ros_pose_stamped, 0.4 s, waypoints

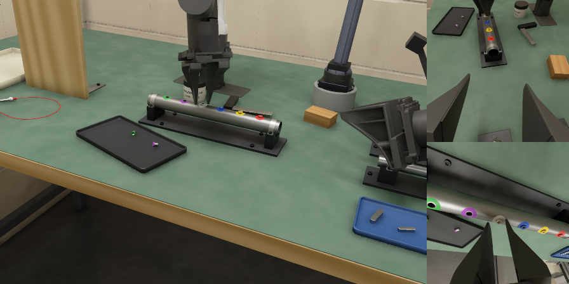R 298 -197 870, 25 23 -94, -65 76 1, 22. L 285 92 909, -8 -89 -45, -96 18 -19, 75. Camera 977 175 1189, -79 -40 -47, -47 88 4
right_pose: {position: {x: 0.2982, y: -0.1969, z: 0.8695}, orientation: {x: -0.339, y: 0.925, z: 0.065, w: 0.159}}
right_gripper: {position: 0.0218}
left_pose: {position: {x: 0.2850, y: 0.0924, z: 0.9086}, orientation: {x: 0.503, y: -0.687, z: 0.395, w: 0.346}}
left_gripper: {position: 0.0750}

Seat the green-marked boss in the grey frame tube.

right_pose: {position: {x: 0.3063, y: -0.2021, z: 0.8840}, orientation: {x: -0.327, y: 0.929, z: 0.056, w: 0.164}}
left_pose: {position: {x: 0.2848, y: 0.0923, z: 0.9085}, orientation: {x: 0.502, y: -0.687, z: 0.394, w: 0.346}}
